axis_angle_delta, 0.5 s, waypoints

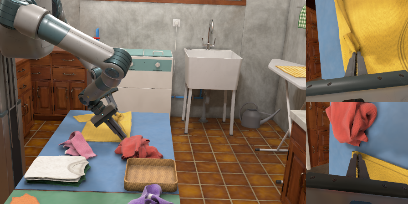R 473 -19 805, 64 -1 -76, -76 0 -64, 5. L 409 311 808, 46 -38 -80, -87 0 -50, 4. Base. Camera 598 -1600 1476, 1 95 -30, 100 0 3

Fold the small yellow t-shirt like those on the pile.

right position: 0.0 0.0 0.0; rotation: -0.20 0.94 -0.29 0.3; gripper: 0.7
left position: 3.0 0.0 4.0; rotation: 0.44 0.89 0.15 5.8; gripper: 0.6
